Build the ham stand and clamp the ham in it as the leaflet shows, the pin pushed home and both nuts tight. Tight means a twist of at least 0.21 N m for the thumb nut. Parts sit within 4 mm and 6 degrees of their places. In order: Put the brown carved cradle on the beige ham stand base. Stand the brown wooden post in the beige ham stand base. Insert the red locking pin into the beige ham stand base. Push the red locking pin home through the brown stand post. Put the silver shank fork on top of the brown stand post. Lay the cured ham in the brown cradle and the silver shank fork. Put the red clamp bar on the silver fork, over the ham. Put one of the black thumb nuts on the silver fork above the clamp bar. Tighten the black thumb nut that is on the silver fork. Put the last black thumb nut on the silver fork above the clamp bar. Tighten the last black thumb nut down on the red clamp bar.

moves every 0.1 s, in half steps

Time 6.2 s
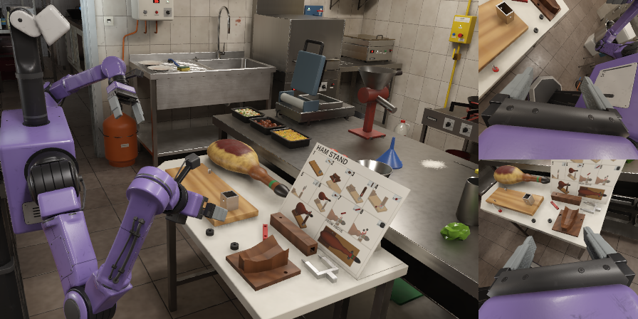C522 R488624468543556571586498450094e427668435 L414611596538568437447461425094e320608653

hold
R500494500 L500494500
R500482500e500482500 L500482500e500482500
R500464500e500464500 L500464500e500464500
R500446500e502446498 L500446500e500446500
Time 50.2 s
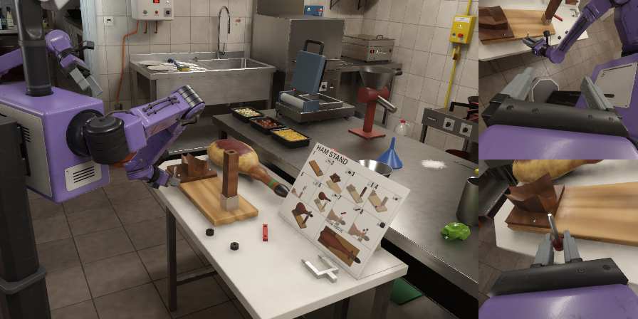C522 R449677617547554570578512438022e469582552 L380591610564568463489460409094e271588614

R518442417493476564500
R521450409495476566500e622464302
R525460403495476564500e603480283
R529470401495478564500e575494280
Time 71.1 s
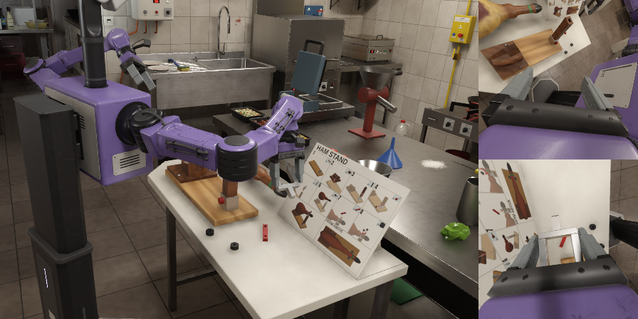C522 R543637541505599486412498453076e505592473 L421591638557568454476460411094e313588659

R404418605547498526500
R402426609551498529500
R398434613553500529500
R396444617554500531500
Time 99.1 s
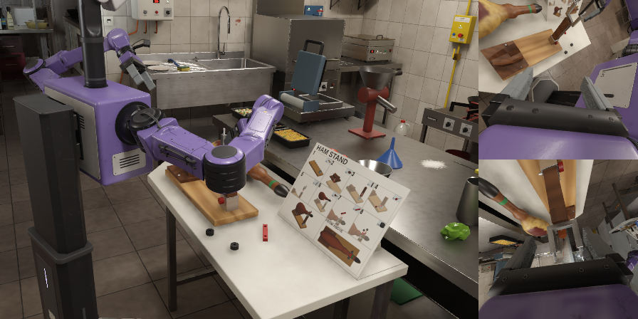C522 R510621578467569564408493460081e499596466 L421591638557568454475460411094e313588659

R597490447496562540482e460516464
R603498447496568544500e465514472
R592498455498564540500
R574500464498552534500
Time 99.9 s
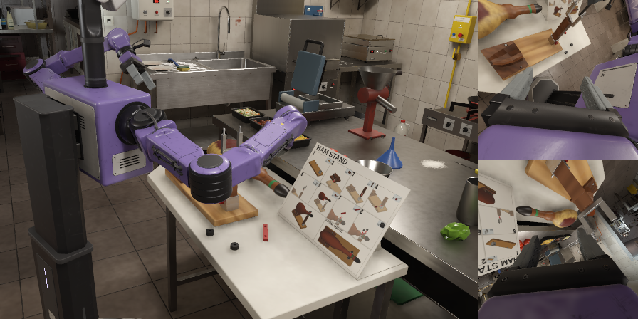C522 R530621567480563576407464505071e491599459 L421591638557568454476460411094e313588659

hold
R500500500500500500500
hold
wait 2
B503500504
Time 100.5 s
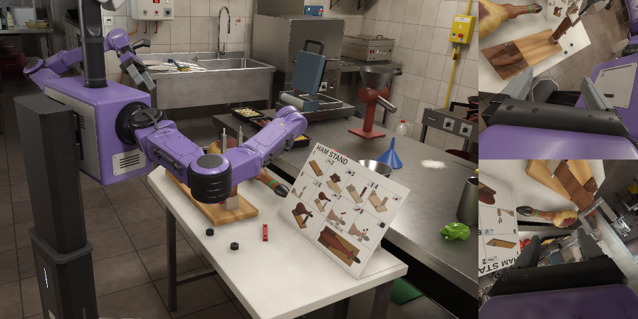C522 R530621567480563576407464505071e491599459 L421591638557568454476461411094e313588659

B511500516
B522501534
R504502508 B532501551
R503504514 L503504512 B540502562
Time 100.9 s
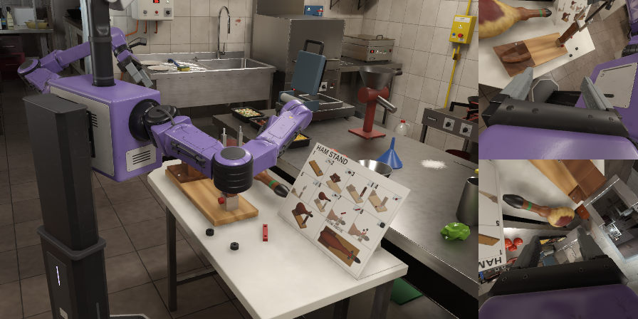C522 R534621589473562573407464495071e503599474 L417591648562568460485461409094e309588658

B545503568
R498500506 B546503571
B543503565
B537502556
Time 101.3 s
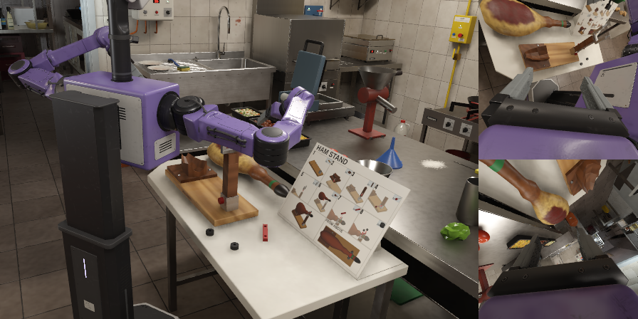C522 R534621632459563566409464477071e528599512 L409591666568568473503460408094e300588654

B529501543
R500498494 L498498494 B518501525
R500498492 B507500508
R501496488 L501496490 B501500490
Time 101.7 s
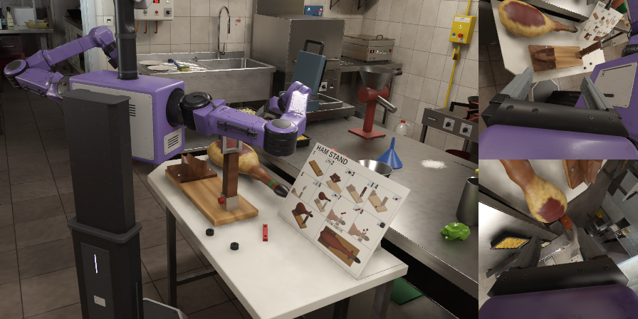C522 R533621645455563563411464472071e536599530 L406591672570568477509460409094e297588652

B499500474
R502498494 B500500460
R504502500 L506502502 B501500447
B502500437
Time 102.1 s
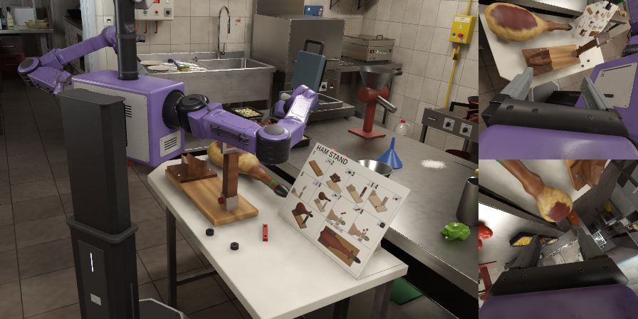C522 R541621629463563569408464483071e530599517 L417591672567568469497460408094e306588663

R502502498 B501500429
B501500425
B501500423
B502500424
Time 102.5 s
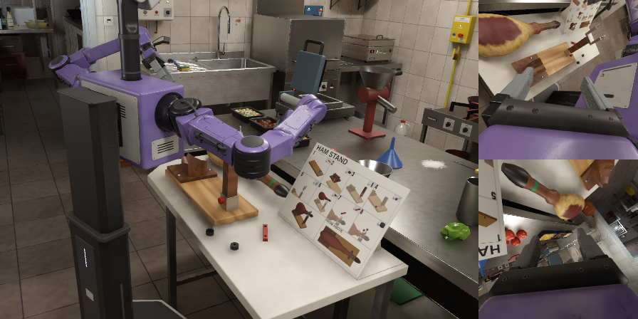C522 R549621599479562575407464503071e515600494 L438591668558568455478461411094e327588684

B501500429
B501500438
B501500449
R498498500 L498498500 B501500461
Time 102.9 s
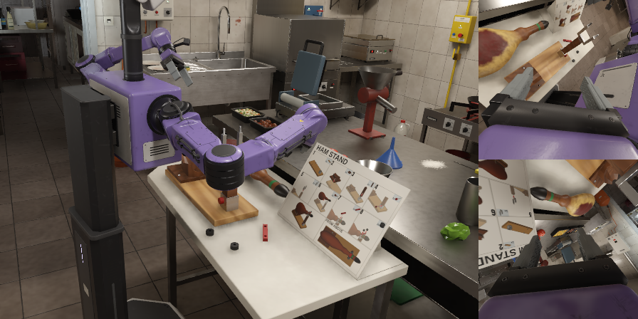C522 R551621576492562578409464519071e498600476 L454591662550568446463460416094e348588698

B501500475
R500498504 L498500504
R500500506
hold
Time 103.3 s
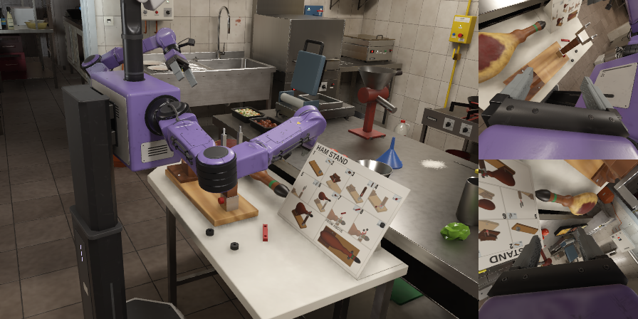C522 R551621572494563578409464522071e494600473 L456591662548568445460460417094e354588701

hold
hold
hold
hold
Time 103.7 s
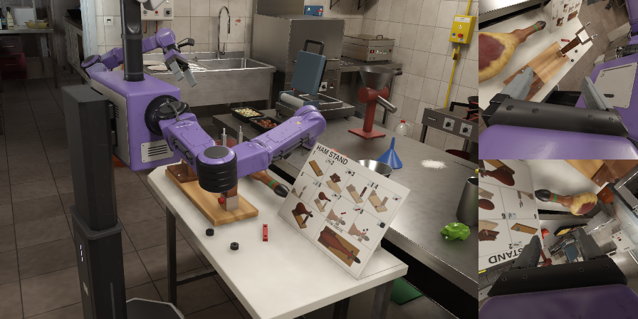C522 R551621573494563578409464522071e494600473 L456591662548568445460461417094e354588701

hold
R494502506497490488500 L518516501502492500500
R489508513493478476500 L538534500504484498500
R483514523488460457500 L570562500508472496500
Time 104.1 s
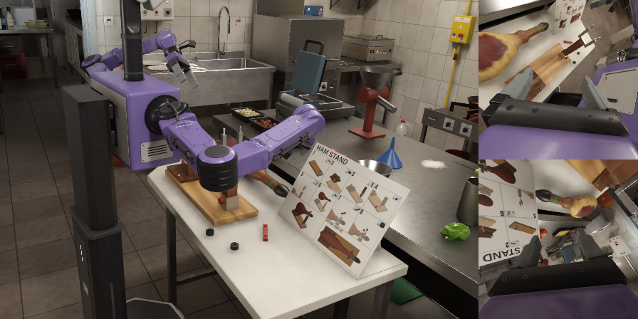C522 R550621574494565576406472516071e495599473 L459594662551569448464462415094e354587701

R478518533483446443500 L592582503510464495500
R476522539481434433500 L608594506512458493500
R476522541482428429500 L612598508512456491500
R478522539482426429500 L612596508515458485500
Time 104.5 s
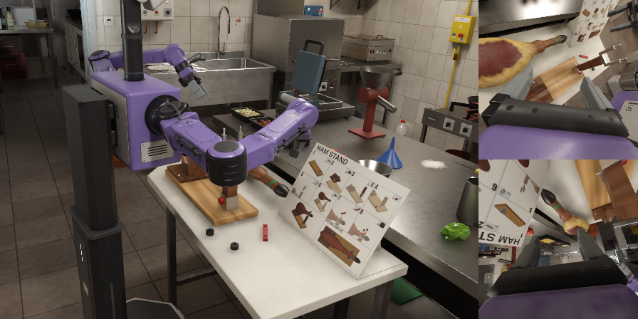C522 R547625580493574567402507483071e500597476 L476608663562570465483468407094e360583704

R480522539482424431500 L608592508515462481500
R484524539483424433500 L604584505515468477500
R486524539483422435500 L598578505515474477500
R490526540485420437500 L592572507517482475500
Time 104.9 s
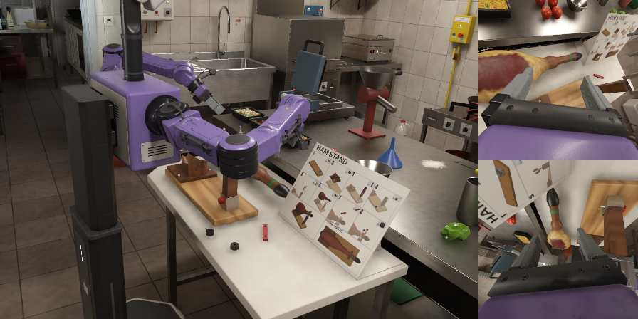C522 R544629586496582557426536443071e506594480 L492622664574565483497478403094e373576707

R492526538485418437500 L588568507517488473500
R494528538485416439500 L586568506518494471500
R494528540485416439500 L588568505520502469500
R496530540487416441500 L592572505522512467500
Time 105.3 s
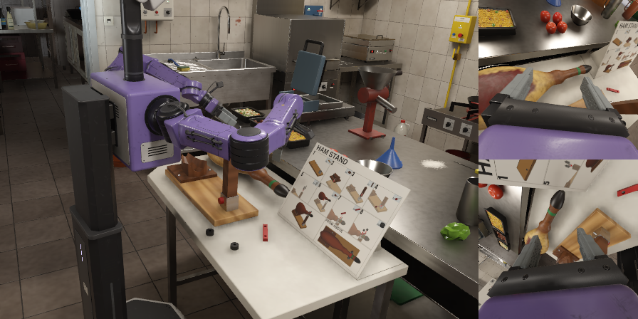C522 R543633592500587549473547416071e512591486 L506633665583555491497488401094e388577709

R498532540487416441500 L596576503524526465497
R500536538487416443500 L594582501526540471500
R502538540485414443500 L588586497527552479500
R502540540485414443500 L577586492528562491500
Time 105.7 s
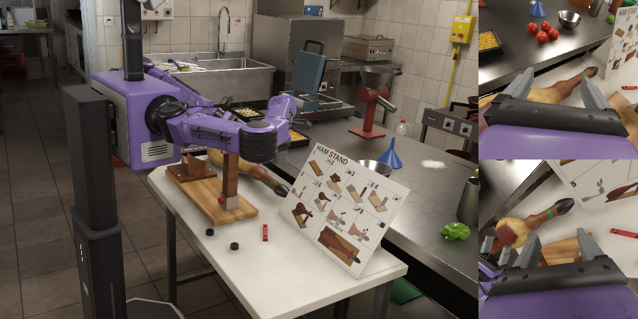C522 R543639598506590544529540413071e518589492 L521645665587544479475503403091e401589710

R502542540485414443500 L565582489530568504500
R502546538485414443500e528500539 L549574488529566516500
R504550538485414443500 L535564490531562526500
R504554540485414443500 L520556493532554536500
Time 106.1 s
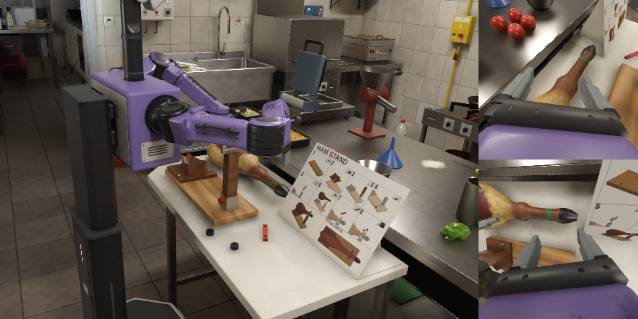C522 R544645604513590541570521432071e523588499 L528656663575553460446513417091e418583704

R504556540485416443500 L512550495534548542500
R502560542483416441500 L506544498536542546500
R502564542481418441500 L500542498536536546500
R500568542479418439500 L496538496538530548500
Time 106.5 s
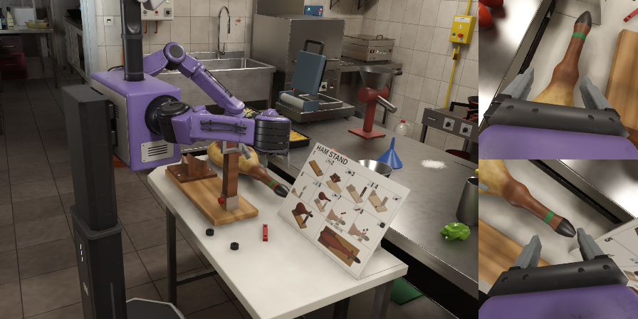C522 R544655610523589541595489471071e527588506 L530664662549575455424511436091e437571688

R500572542479418439500 L492538494540524548500
R500576544479420439500 L488536493542522548500
R498580542479422439500 L488532493542518546500
R498572538481434447500 L488526495538516540500
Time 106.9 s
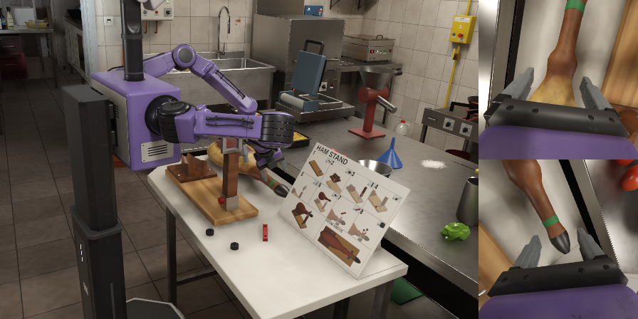C522 R544666617533584543589457516071e531588516 L528670661522592468415502448091e450568670

R496558530486448457500 L492520496530512532500
R497536520491468472500 L494514498519508521500
hold
R500504504498494494500
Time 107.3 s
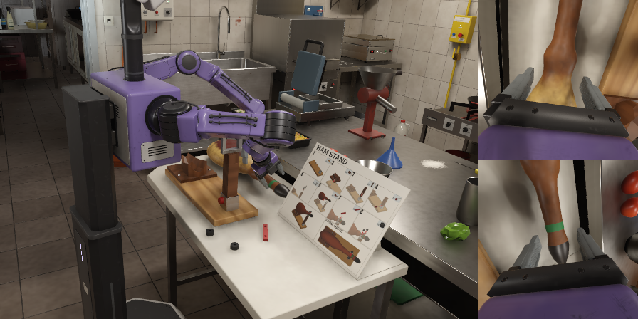C522 R544674621539580546572443539071e533590523 L527673661506598480412496453091e455571661

R500500500 L498500498502500500500
hold
hold
L500500500
hold
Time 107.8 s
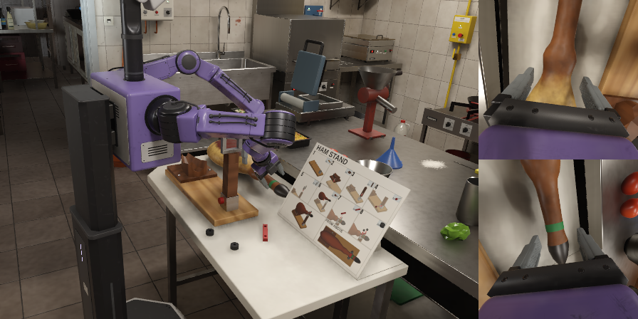C522 R544674621539580546572443539071e533590523 L527673661507598481412497453091e455571660

hold
R502510504 L500512498
R506522506 L502524496
R511538513e505526520 L502540494
R515546519 L504552492
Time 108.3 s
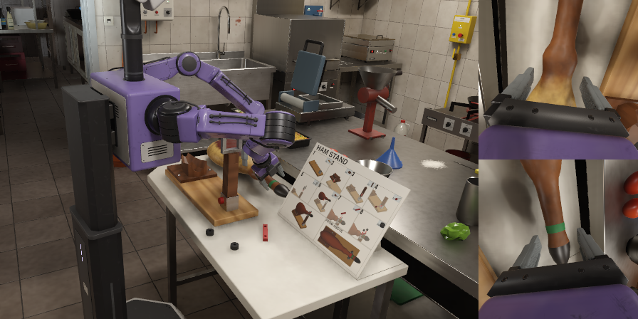C522 R545677622539580546572443539071e533591525 L527676660507598481412497453091e456573660

R519550521 L504558492e510546505
R519546523 L505558490e508548508
R517540521 L502548492e505542512
R513532517 L500538492e504532508
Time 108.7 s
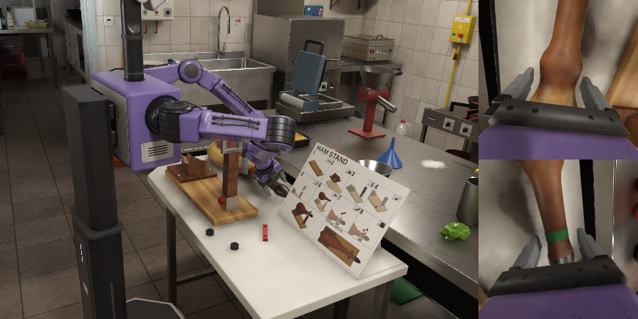C522 R547683625539580546572443539071e534596529 L528684659506598481412497453091e458581661

L500522496
L500512498
hold
hold
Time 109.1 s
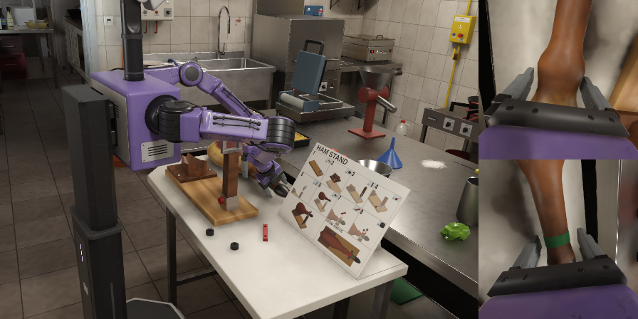C522 R549687627539580546572443539071e534597531 L528687658506598481412497453091e458583662

hold
R500500500500500500460 L500500500500500500460
R500500500500500500460 L500500500500500500460
R500500500500500500460 L500500500500500500460
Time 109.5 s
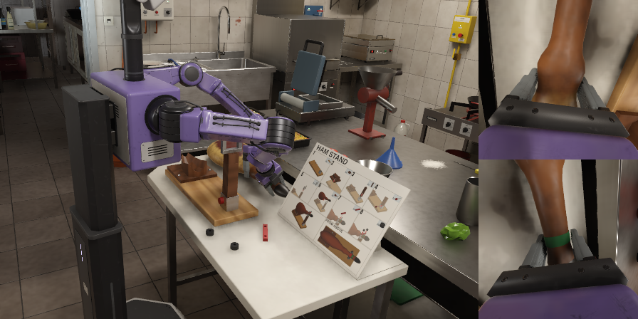C522 R549687627539580546572443539048e534597531 L528687658507598481412497453076e458583662

R500500500500500500490 L500500500500500500490
R500500500500500500490 L500500500500500500490
R500500500500500500490 L500500500500500500490
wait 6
R502490502498498498500 L502494500496498500500
R504478502494498498500 L502486500494498498500
R510450507488496493500 L506468502488496493500
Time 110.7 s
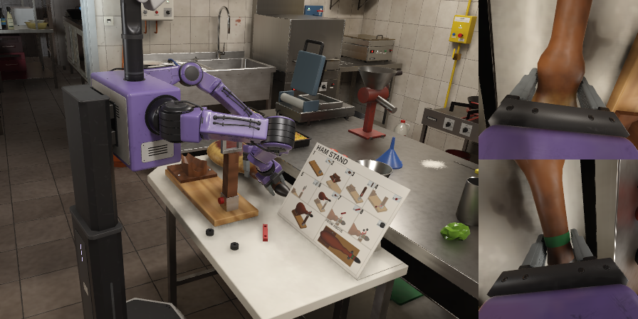C522 R549685627539580545571443540048e534596532 L529687658508598479412497452076e458583662

R513422511483494489500 L508450502483494489500
R519394515477490485500 L512432505475490487500
R527370523473486483500 L514416507471486482500
R530356532471484478500e488404537 L516408509469482480500
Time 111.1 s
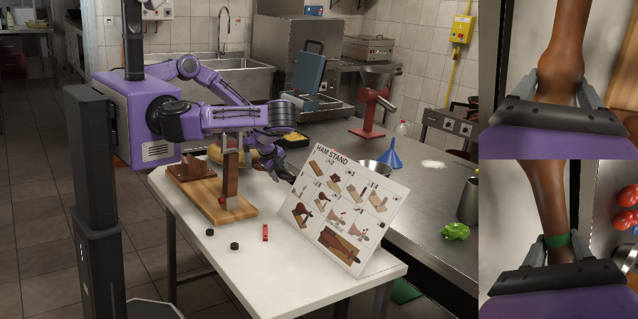C522 R552670630542583537565444552048e534586536 L531677660516593468415497448075e454578669

R532352538471482476500e484410543 L515404513469480478500
R532352546471480476500e480418547 L515404517469478478500
R529354554473478477500 L515404521471476478500
R527358559475478475500 L513406525473474479500
